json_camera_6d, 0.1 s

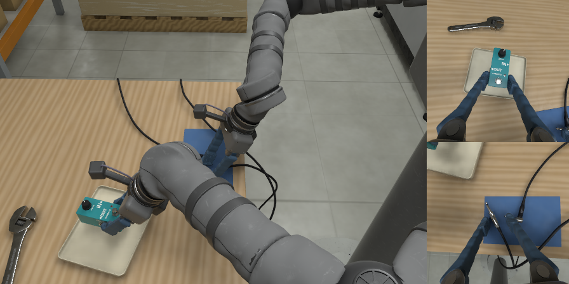R -10 65 920, -42 65 64, -15 -74 66, 40. L -195 150 780, -53 43 73, 27 -73 63, 41. Camera 758, 0 -67 -74
{"right": {"position": [-0.010, 0.065, 0.920], "rotation": [-0.896, -0.183, -0.405, -0.146, -0.740, 0.656], "gripper": 0.040}, "left": {"position": [-0.195, 0.150, 0.780], "rotation": [-0.805, -0.530, -0.267, 0.273, -0.731, 0.626], "gripper": 0.041}}

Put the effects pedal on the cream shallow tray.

{"right": {"position": [-0.008, 0.060, 0.914], "rotation": [-0.896, -0.183, -0.405, -0.146, -0.740, 0.657], "gripper": 0.040}, "left": {"position": [-0.195, 0.154, 0.786], "rotation": [-0.804, -0.530, -0.268, 0.273, -0.731, 0.626], "gripper": 0.029}}
